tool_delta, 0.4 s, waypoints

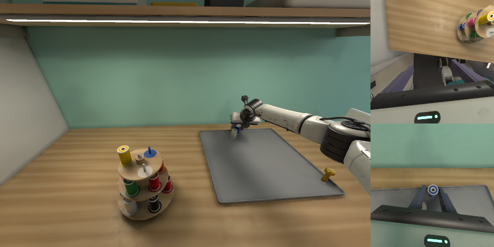R 306 433 701, 8 76 64, 99 0 -12, 42. L -355 176 100, 0 100 0, 94 0 34, 128. Base. Head -20 30. Camera 473, 0 50 87, 100 0 0

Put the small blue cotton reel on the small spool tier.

R500500500499500501481 L500500500 B500500500 E501500
